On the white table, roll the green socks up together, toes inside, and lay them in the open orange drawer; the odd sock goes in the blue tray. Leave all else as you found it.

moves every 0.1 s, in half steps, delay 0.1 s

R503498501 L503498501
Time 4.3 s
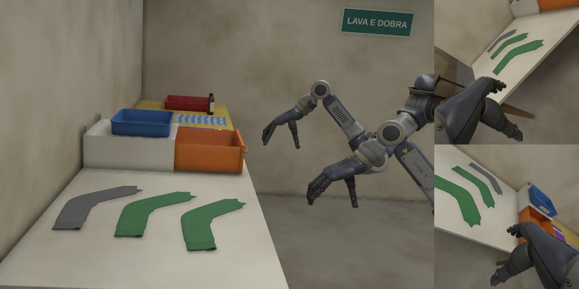C515 R565588606500600500402500518097t515488623i521606624m504606625r487607622l472604602e640592585 L587600508500600500598500482096t515512623i521394624m504394625r487393622l472396602e655600463

R503494501 L503492501
R503480501e498480501 L503478501e497480499
R502464503e500464500 L501464502e500464500
R502454503e500456500 L502456503e501456502
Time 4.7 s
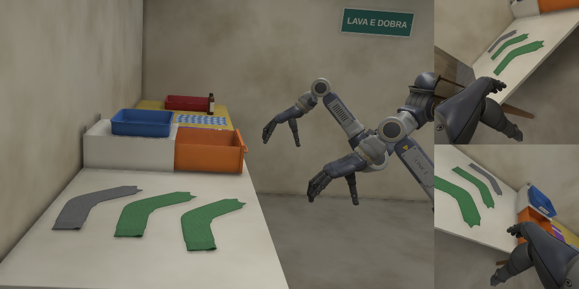C515 R565585606500600500402500518097t515488623i521606624m504606625r487607622l472604602e640590585 L587596508500600500598500482096t515512623i521394624m504394625r487393622l472396602e654598463

R504458503e501458502 L504458503e501460502
R503470501e501468502 L503468501e504468503
R503486501
hold
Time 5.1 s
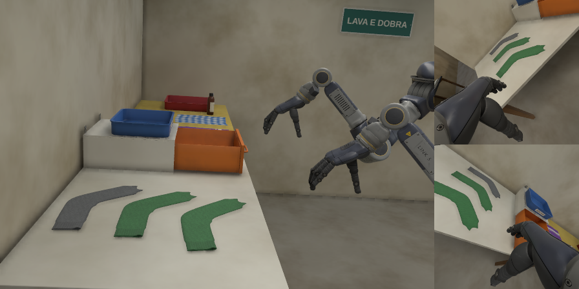C515 R565577606500600500402500518097t515488623i521606624m504606625r487607622l472604602e640581585 L587589508500600500598500482096t515512623i521394624m504394625r487393622l472396602e655590463

hold
hold
hold
hold
B504502500
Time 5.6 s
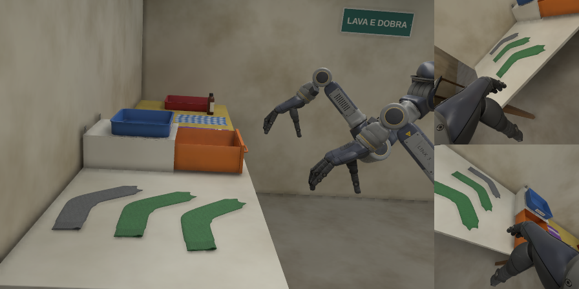C515 R565577606500600500402500518097t515488623i521606624m504606625r487607622l472604602e640581585 L587589508500600500598500482096t515512623i521394624m504394625r487393622l472396602e655590463

B511504500
B518507499
B526510499
B533513498
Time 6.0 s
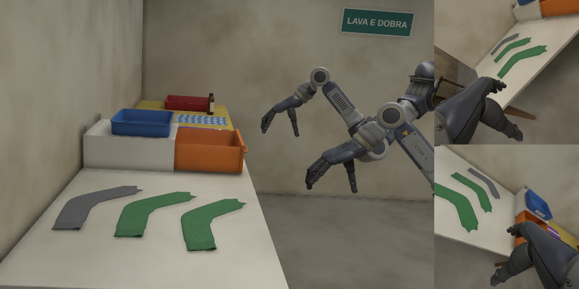C515 R561577606500600500402500518097t515488623i521606624m504606625r487607622l472604602e636581585 L583589507500600500598500482096t515512623i521394624m504394625r487393622l472396602e650590462

B539516498
B544518498
L503498501 B548520498
B552521498
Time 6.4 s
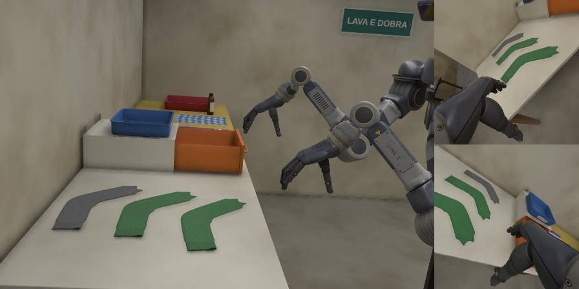C515 R541577602500600500402500519097t515488623i521606624m504606625r487607622l472604602e613581580 L562589504500600500598500481096t515512623i521394624m504394625r487393622l472396602e626590458

B555522498
B557522498
B558523497
B557523497
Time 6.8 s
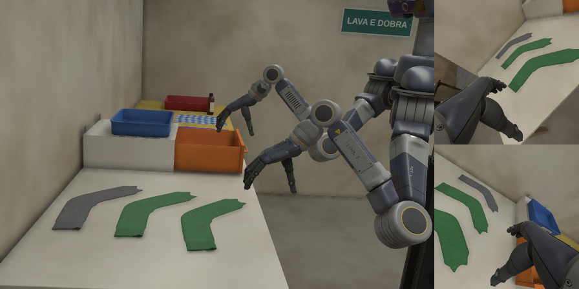C515 R518577599500600500402500519097t515488623i521606624m504606625r487607622l472604602e594581577 L539589500500600500598500480096t515512623i521394624m504394625r487393622l472396602e606590454

B556523498
B554522498
B551520498
B547518498
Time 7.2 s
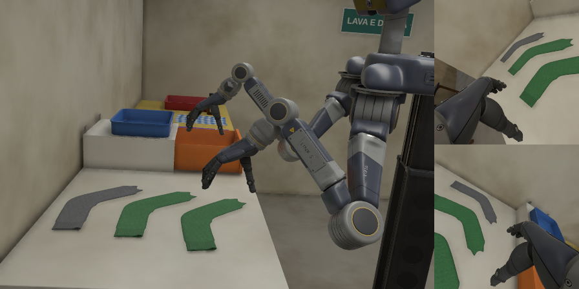C515 R489577594500600500402500520097t515488623i521606624m504606625r487607622l472604602e562581572 L509589495500600500598500480096t515512623i521394624m504394625r487393622l472396602e573590449

B542517498
B536515498
B530512499
B523509499
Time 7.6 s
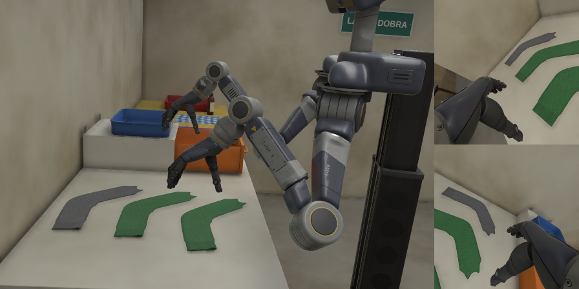C515 R473577592501600500402501521097t515488623i521606624m504606625r487607622l472604602e548581569 L492589493500600500598500479096t515512623i521394624m504394625r487393622l472396602e559590447

B516506499
B508503500
hold
hold
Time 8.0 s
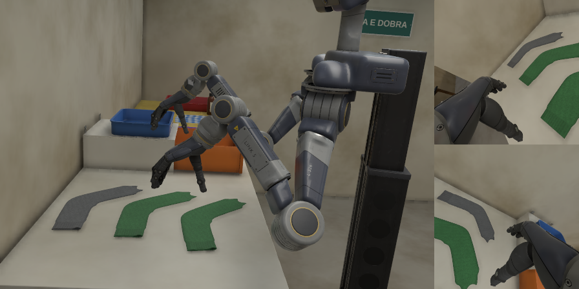C515 R465577591501600500402501521097t515488623i521606624m504606625r487607622l472604602e540581568 L484589492501600500598500479096t515512623i521394624m504394625r487393622l472396602e551590445

hold
hold
hold
hold
